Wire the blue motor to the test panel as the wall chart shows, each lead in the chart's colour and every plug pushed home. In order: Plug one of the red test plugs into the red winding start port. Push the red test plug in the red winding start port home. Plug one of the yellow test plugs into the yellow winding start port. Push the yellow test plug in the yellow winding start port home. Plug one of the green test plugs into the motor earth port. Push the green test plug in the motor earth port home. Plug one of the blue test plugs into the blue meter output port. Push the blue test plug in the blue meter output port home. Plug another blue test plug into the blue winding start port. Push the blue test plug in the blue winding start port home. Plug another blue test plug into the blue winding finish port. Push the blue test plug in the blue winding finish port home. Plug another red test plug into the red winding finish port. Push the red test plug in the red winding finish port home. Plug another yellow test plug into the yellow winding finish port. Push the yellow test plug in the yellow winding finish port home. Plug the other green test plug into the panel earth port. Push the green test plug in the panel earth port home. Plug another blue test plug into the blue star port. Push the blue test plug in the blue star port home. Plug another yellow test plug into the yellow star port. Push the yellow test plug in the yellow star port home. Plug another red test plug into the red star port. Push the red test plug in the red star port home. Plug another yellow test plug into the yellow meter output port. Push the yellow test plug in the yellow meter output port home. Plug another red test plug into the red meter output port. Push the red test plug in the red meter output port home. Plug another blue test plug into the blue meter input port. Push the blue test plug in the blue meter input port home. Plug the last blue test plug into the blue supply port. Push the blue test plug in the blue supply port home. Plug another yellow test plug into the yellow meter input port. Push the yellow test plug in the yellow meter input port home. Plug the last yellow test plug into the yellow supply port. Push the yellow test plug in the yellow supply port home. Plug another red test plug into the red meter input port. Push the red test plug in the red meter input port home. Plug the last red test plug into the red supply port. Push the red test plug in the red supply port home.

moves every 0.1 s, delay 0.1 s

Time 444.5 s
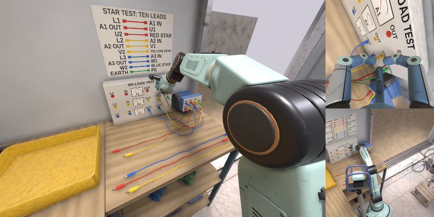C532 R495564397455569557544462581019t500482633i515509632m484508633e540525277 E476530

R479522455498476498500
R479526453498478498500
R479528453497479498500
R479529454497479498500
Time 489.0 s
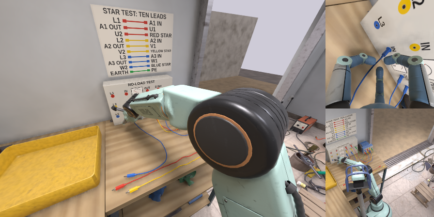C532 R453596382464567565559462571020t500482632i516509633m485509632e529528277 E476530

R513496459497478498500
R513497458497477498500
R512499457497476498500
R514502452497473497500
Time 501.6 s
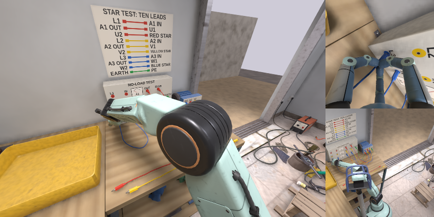C532 R433600383469566568565462566001t500490632i505503630m491505633e515537284 E476530

hold
R497502508
hold
hold
R497502506t500510494
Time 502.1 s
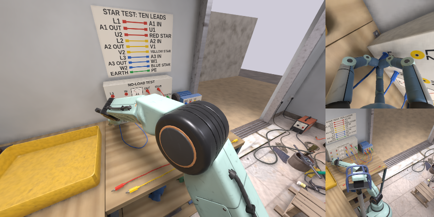C532 R433600384469566568565462566001t500490632i505502629m491505632e514538285 E476530

R498502505t500506496i497499497m508496494
R499502502t500498499i505503501m500500498
R500502500t500493500i510506503m494503500
R501502497t500492501m493504501
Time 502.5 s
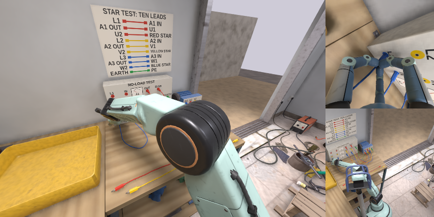C532 R433600383469566568565462566003t500489631i506503629m491505631e515537284 E476530

R503500494t500493501i510506504
R504496492t500498501i507504503m497502501
R506493489i502502501
R514490488499503500500t500501500
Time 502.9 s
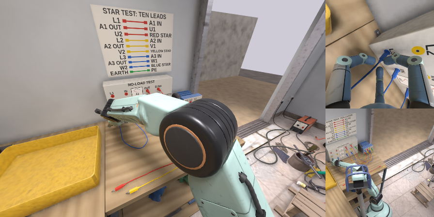C532 R434600380469566568565462566020t500482633i516509633m484509633e516535282 E476530

R524489487499506499500i499500500
R537490488499510499500
R548493489498514499500
R555495491498516499500
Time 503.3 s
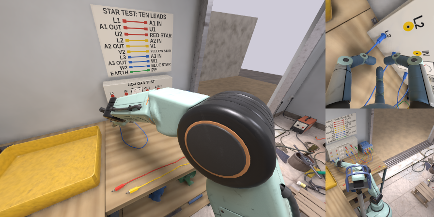C532 R447595375477567571572463559020t500483633i515509633m484509633e523529277 E476530

R558496491498517500500
R558498491498517500500
R558499491497517499500
R558500491497517499500
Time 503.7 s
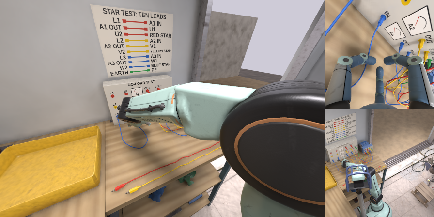C532 R473594371494569572584464541020t500483633i515509633m484509633e534523269 E476530

R559500491498516499500
R559501491498516499500
R559502491498517500500
R558502491498517500500
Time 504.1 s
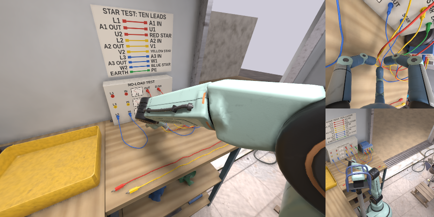C532 R499594367511571570591465521020t500483633i515509633m484509633e542519261 E476530

R558503491498516500500
R559504490497516500500
R559504490497516500500
R558504491498516500500
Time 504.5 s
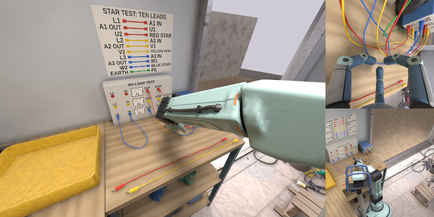C532 R525596362526573563594467501020t500483633i515509633m484509633e547517253 E476530

R558504491498516500500
R559505491498516500500
R557506491499516500500
R557506490499517500500
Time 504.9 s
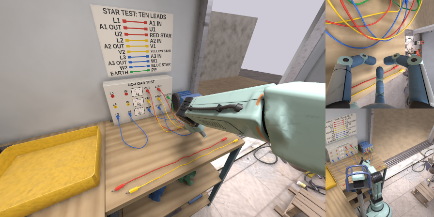C532 R550598358538575554592468480020t500483633i515509633m484509633e547516248 E476530

R559506490498517501500
R558506491498517501500
R557506491499517501500
R556506491499516501500
